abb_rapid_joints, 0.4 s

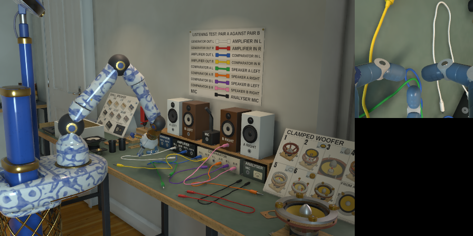R joints 22 34 0 120 -124 -52 89, 454 20 86, 12 66 -74, 89 25 37, 22, tips 0 -20 132, 16 9 132, -16 9 132. Torso joints 528. Base. Camera -593 -1501 642, 63 75 -20, 77 -64 0
MoveAbsJ [21.8,33.6,0.1,120.4,-124.1,-52.3,89.4], vmax, fine, tool0;
g_MoveTo 22.4;
Set_thumb [0.0,-19.6,132.4];
Set_index [16.4,9.4,132.2];
Set_middle [-16.5,9.5,132.1];
Set_torso [527.6];
Set_base [0.0,0.0,0.0];

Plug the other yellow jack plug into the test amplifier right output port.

MoveAbsJ [15.7,33.2,0.1,120.4,-134.7,-54.5,88.7], vmax, fine, tool0;
g_MoveTo 22.2;
Set_thumb [0.0,-19.7,131.7];
Set_index [16.7,9.6,132.4];
Set_middle [-16.7,9.5,132.3];
Set_base [0.0,0.1,0.0];
